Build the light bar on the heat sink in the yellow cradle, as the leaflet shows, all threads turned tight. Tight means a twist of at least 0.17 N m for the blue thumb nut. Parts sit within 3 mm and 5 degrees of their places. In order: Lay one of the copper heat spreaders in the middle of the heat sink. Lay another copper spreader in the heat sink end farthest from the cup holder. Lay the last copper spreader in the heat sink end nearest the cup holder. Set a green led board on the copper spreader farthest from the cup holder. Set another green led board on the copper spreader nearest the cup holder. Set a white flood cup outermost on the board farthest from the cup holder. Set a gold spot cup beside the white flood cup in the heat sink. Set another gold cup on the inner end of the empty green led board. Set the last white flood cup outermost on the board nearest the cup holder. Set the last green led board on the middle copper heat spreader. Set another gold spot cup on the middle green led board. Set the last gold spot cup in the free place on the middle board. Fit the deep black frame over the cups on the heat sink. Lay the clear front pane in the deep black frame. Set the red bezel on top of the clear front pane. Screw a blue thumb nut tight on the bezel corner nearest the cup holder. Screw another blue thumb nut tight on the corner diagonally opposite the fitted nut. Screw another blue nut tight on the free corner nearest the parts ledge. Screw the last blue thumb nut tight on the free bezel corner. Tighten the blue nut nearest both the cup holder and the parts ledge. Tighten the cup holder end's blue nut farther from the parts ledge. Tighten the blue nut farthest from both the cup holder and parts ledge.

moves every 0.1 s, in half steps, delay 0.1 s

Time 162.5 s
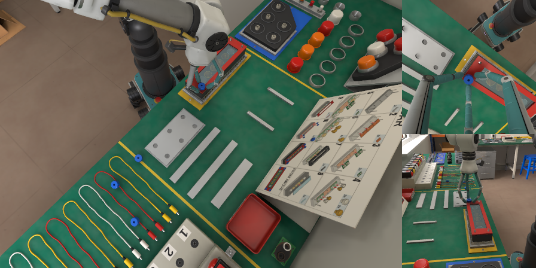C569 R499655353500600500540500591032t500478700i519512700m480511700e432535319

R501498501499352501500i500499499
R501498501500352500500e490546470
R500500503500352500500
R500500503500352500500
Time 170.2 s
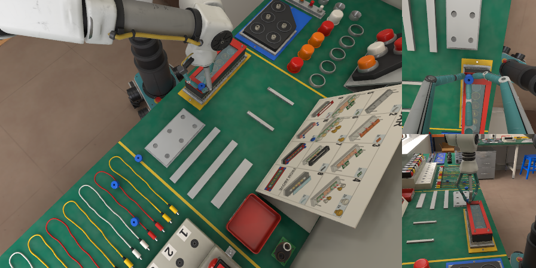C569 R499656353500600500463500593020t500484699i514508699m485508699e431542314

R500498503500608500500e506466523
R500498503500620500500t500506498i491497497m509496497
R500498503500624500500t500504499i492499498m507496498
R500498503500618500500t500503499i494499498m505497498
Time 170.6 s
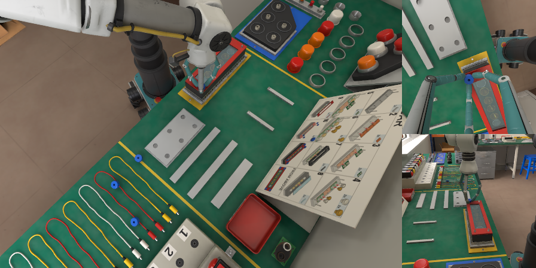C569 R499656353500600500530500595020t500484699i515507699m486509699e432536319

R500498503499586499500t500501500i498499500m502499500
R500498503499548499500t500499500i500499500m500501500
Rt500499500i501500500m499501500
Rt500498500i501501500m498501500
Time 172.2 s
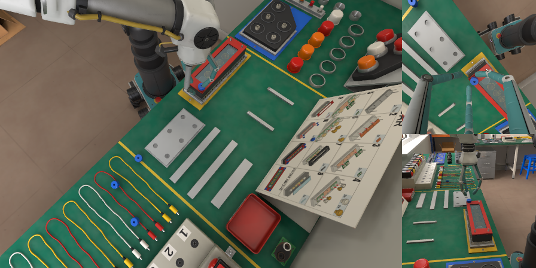C569 R491647344501600500512500599036t500476699i521512700m479512700e418535315

R442498439499382501500e412546459
R442498439499380501500e413546466
R444498440499380501500e410548469
R442498439499380501500e410548475
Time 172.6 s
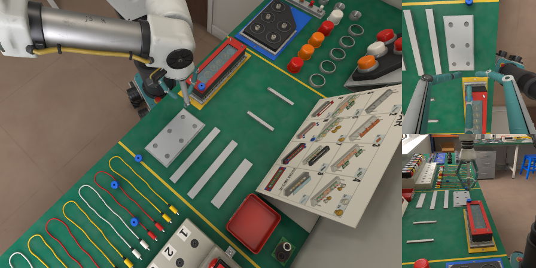C569 R482647333501600501446500584036t500476699i521512700m479512700e403543308

R442498439499380501500e415544482
R442498439499380501500
R442498439499380501500
R441498437500382500500
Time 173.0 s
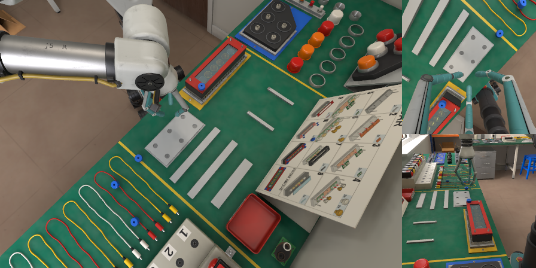C569 R472647322500600501405500530036t500476699i521512700m479512700e389550306

R438500435500382500500e417544500
R437502433500382500500e418542504
R437506433497382500500e425538508
R441510437497380500500e428540508
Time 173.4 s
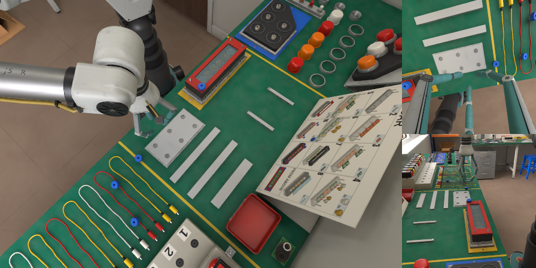C569 R462648312500600501404501471036t500476699i521512700m479512700e375557306

R444514443499380501500e436538508
R451518450499380501500e448536508
R457524455500380500500e455530509
R464528460500380500500
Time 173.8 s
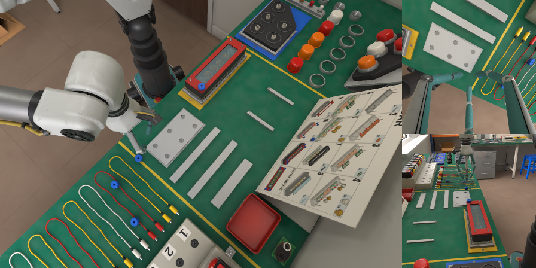C569 R452652302500600501453501412036t500476699i521512700m479512700e366563307

R468536464500400500500
R471548469499436501500
R477556478499470501500
R486556486
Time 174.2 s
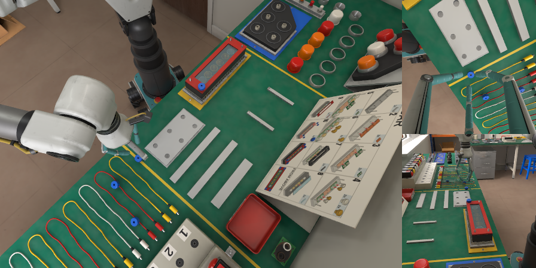C569 R448659296500600501487501401036t500476699i521512700m479512700e362568308

R493546496
R497530500499500499500
hold
hold
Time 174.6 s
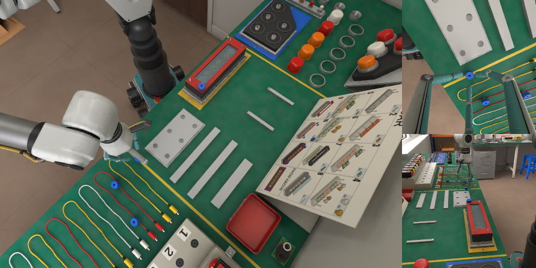C569 R447666296500600500488500401036t500476699i521512700m479512700e362571307

hold
hold
R501510501
R503522500
R503532500
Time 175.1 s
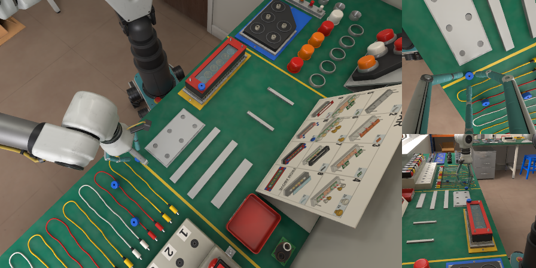C569 R447668295500600500488500401036t500476699i521512700m479512700e362572307

R501532501t500502501i497498500m503498500
R501524501t500504501i495497500m505497500
R500516503t500505500e500500500
Rt500506500i495497500m505497500
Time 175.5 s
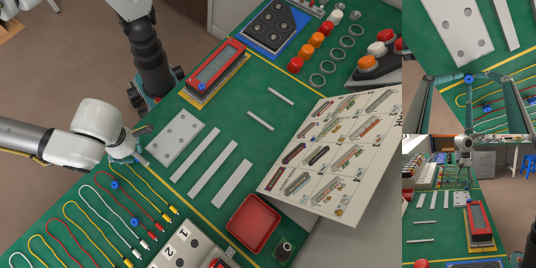C569 R447672295500600500488500401027t500479700i517510700m483510700e363573306

R501502504t500506500i495497500m505497500
R501500504500498500500t500505500i495497500
Rt500503499i497498499m503498499
Rt500506498i492495497m508495497
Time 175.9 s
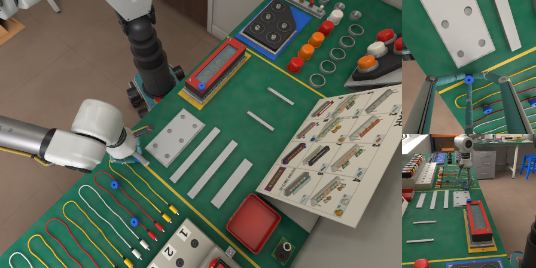C569 R447673295500600500489500401021t500483700i515508700m485509700e363572306

Rt500509496i488493495m512493495
Rt500509497
Ri489494496m511494496
R500488503m510494496
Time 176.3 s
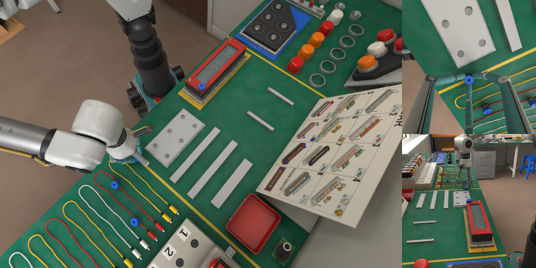C569 R447673295500600500489500401019t500484699i514508700m486508699e363573306

R500468503
R506440508
R513410518
R528396538500488500500
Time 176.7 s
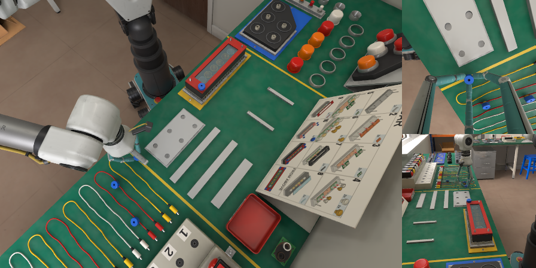C569 R448665296500600500489500401019t500484699i514509700m486508699e362570307

R546396561500466500500
R562416585500444500500
R575438601499432501500e568458485
R582460610500430500500e586462483
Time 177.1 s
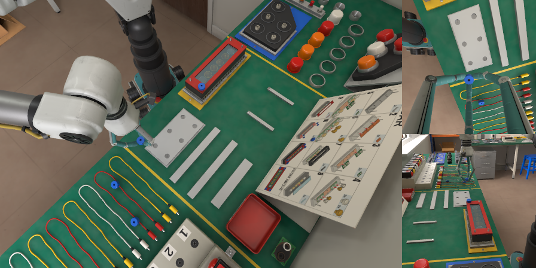C569 R459649310500600500520500402019t500484699i514509700m486508699e369563306

R585476616501432501500i490492496
R587488617501434501500
R587496617500432500500
R588498619500432500500e621486489
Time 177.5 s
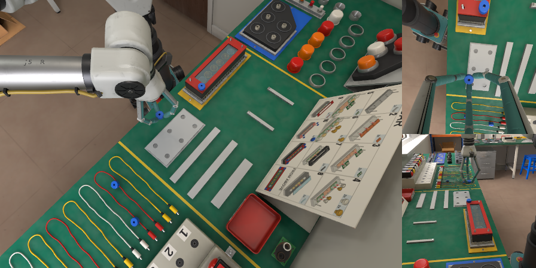C569 R473647329500600500556500417019t500484699i514508700m486508699e388558303

R585498619501432499500e623492497
R585498619501432499500e630492503
R587498617501432499500e630496512
R587498617501432499500
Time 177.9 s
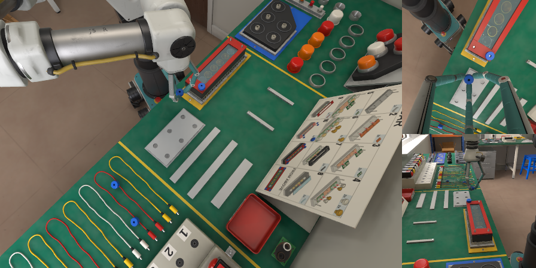C569 R488647349500600500584500446019t500484699i514508700m486508699e411556304

R587498617500432500500
R585498619500432500500i489494496
R587498617500432500500e632510544
R587498617501432499500e628510554
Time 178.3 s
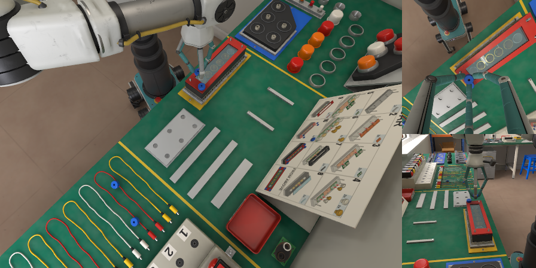C569 R500647366499600500598500478019t500484699i514508700m486508699e436557310

R587498617501432499500e620508560
R587498617501432499500
R585498619501432499500
R584500615501436499500
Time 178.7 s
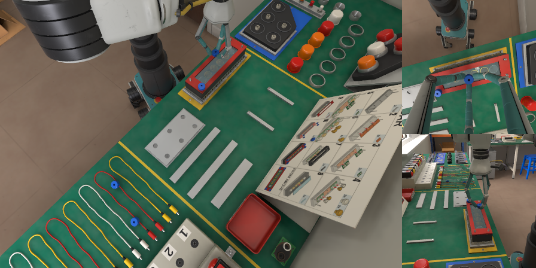C569 R515647386499600500598501518019t500484699i514508700m486508699e457558321

R580500610501444499500
R568504594500452497500
R552510573500458497500
R532514545499468499500
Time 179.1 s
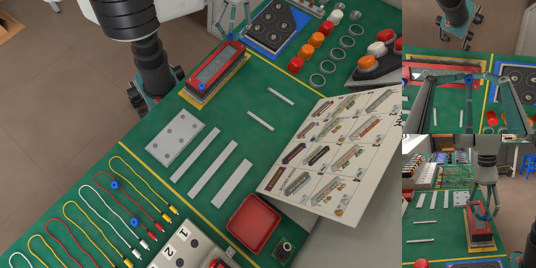C569 R528648403500600500587500549019t500484699i514508700m486508699e471562334

R515514522
hold
hold
R500500500501500499500
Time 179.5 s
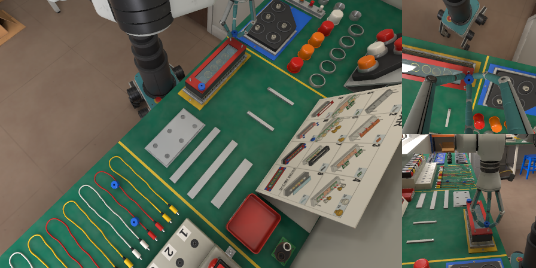C569 R529650405500600500584500554019t500484699i514508700m486508699e474564337

hold
hold
Rt500508498i489492496m510495497
hold
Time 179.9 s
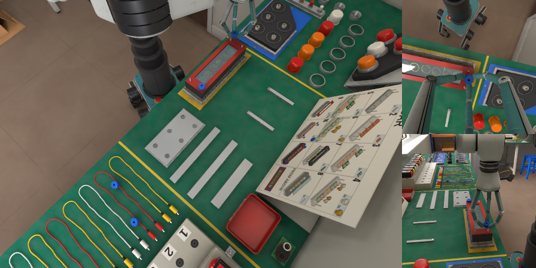C569 R529650405500600500584500554019t500484699i514508700m486508699e474564336

hold
R497498500
hold
hold
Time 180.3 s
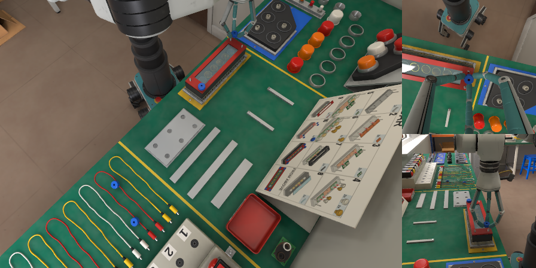C569 R529650404500600501584500554020t500483699i514508700m487508699e473564336

hold
hold
R489504506
R480510509
R482514510
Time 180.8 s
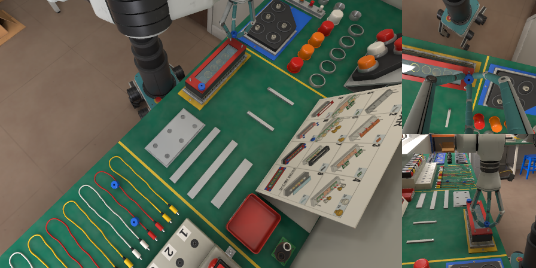C569 R528651405500600500584499554020t500483699i514508700m487508699e473564336

R489514506499500501500
R497512503i488493495m509494496
R499512501
R500510503
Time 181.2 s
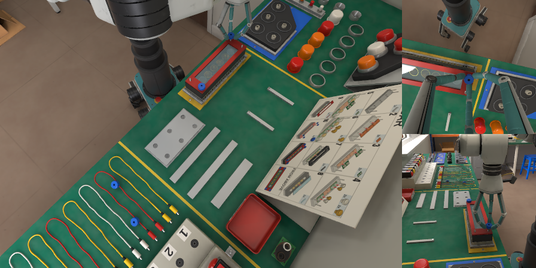C569 R527653405500600500584500554019t500483699i514508699m486508699e474565336

R500510503
R500508503
Ri490494496m510495497
hold
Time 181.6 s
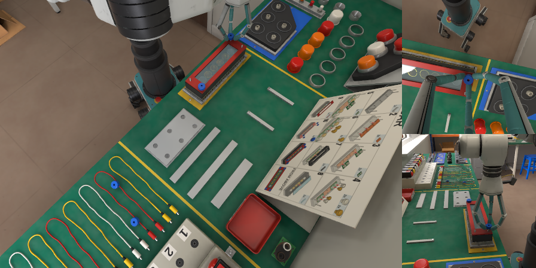C569 R527654405500600500584500554019t500483700i513508699m486507698e474566336

hold
R500494503
R500486503e497486500
R500484503e496486499
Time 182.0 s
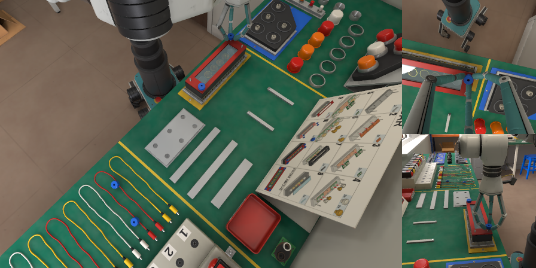C569 R527653405500600500584500554020t500483700i514508699m486508699e474565336

hold
hold
Ri490492497
hold
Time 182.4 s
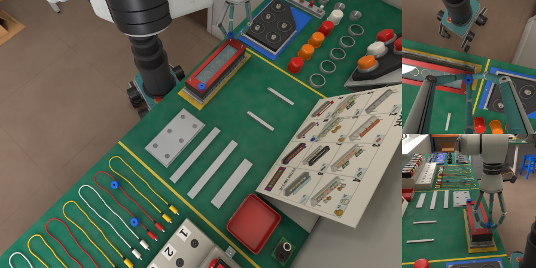C569 R527652406500600500584500554020t500483700i514508699m486508699e474564336

hold
R501502501
R503506503
R503510503
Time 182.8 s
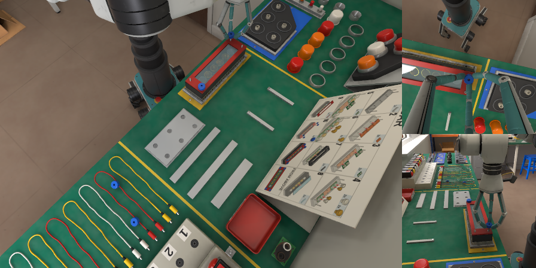C569 R527652405500600500584500554020t500483700i515508699m487508699e474564336

R500510503
R499510501
R499510501
hold
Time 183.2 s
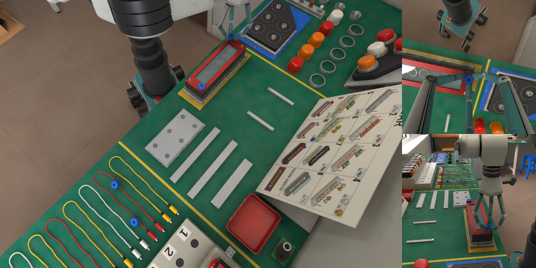C569 R527655406500600500584500554020t500483700i515508699m487508699e474565336

Rt500509497i489493496m508494498
hold
hold
R499500501499550499500
R499500501499598499500
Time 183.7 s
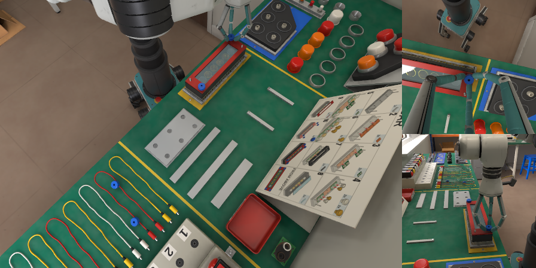C569 R527655406500600500587500549020t500484699i515508699m487509699e474565336

R499500501500638500500e496474504
R499500501501648499500
R499500501501652499500t500508498i488493496m509492497
R499500501500654500500
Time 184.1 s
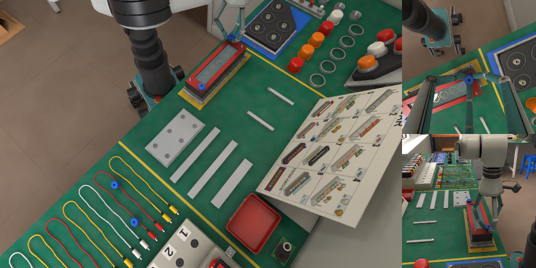C569 R527655405500600500592500460019t500484699i515508699m487509699e474560338

R499500501500654500500e496464513
R499500501500654500500
R499500501500652500500
R497500503500652500500e495456520
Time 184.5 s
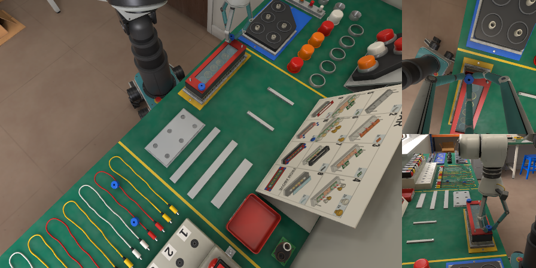C569 R527655405500600500537500407019t500484699i515508699m487508700e473554340

R499500501500654500500
R499500501500654500500
R500500503499654499500i488495496m507493497
R499500501499652499500e495450534
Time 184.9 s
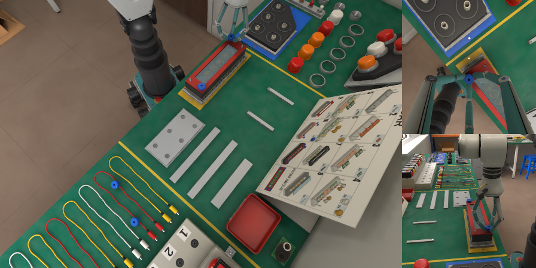C569 R527655406500600500451500413019t500483699i515508699m487508700e473546345

R500498503500652500500
R499500501500654500500
R499500501500654500500e492446545
R499500501500654500500
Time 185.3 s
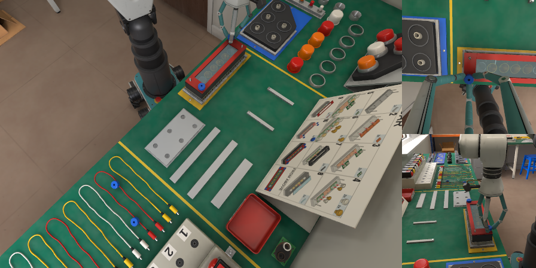C569 R527655406500600500400500494019t500483700i514508699m486508700e472537352

R499498501499652499500
R500500503499652499500e495464540
R500500503500652500500e498482523
R500500503500654500500e499494507
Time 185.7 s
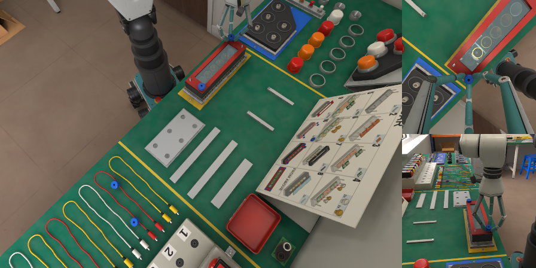C569 R527655406500600500425500566019t500483700i514508699m486508700e471530360

R499498501500654500500i489493496m509494496e499498501
R499498501500654500500e500498503
R499500501500652500500e499496504
R499500501500644500500t500506498i492495497m507495498e499492510
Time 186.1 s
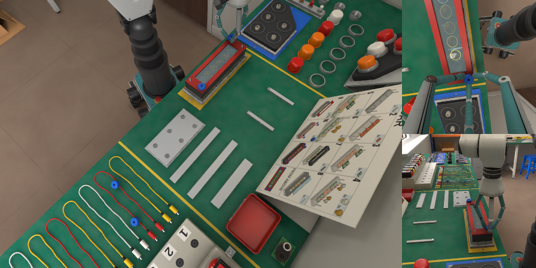C569 R527655406500600500504500600020t500483700i514508699m486508699e470529361

R499498501500606500500t500502499i497498499m502498499
R499498501500560500500t500499500i501500500m499500500
Rt500499500i501501500m499500500
Rt500498500i501501500m498501500
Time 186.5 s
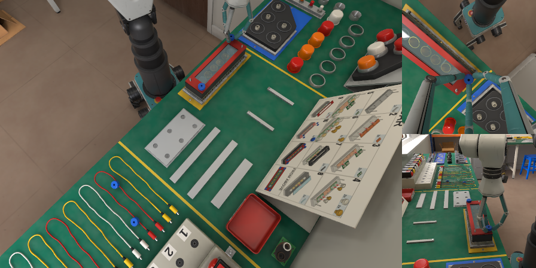C569 R527655406500600500549500587023t500482700i516508700m485509700e470527363

Rt500498500i502502500m498501500
Rt500496500i503502500m496502500
Ri503502500
hold
R499498501499476499500
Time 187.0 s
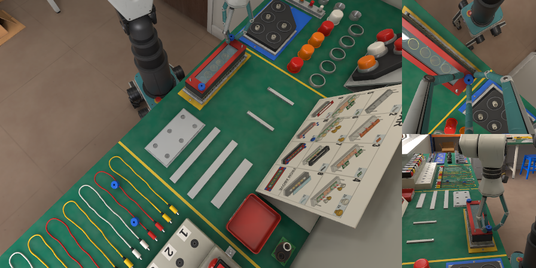C569 R527655406500600500549500587031t500478700i519511700m481511700e470527363

R499498501499430499500
R499498501499388499500
R500498503500364500500
R500498500500358500500
